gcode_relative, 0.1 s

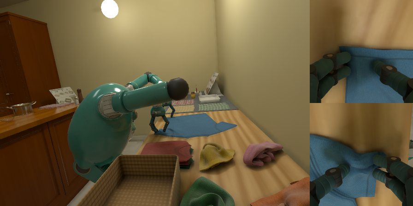R 307 -69 807, 0 -1 -100, -96 29 0, 32, tips 0 -25 145, 12 24 147, -12 24 147. L 386 229 799, 6 -1 -100, 100 -3 6, 30, tips 0 24 145, 12 -23 147, -12 -23 147. Base. Camera 301 -1035 1156, 0 98 -18, 99 -2 -12

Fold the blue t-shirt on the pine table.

T1 G91 G1 X0.0 Y0.0 Z-1.0 A0.0 B0.0 C0.0 S32.2
T2 G91 G1 X0.0 Y0.0 Z0.0 A0.0 B0.0 C0.0 S31.8
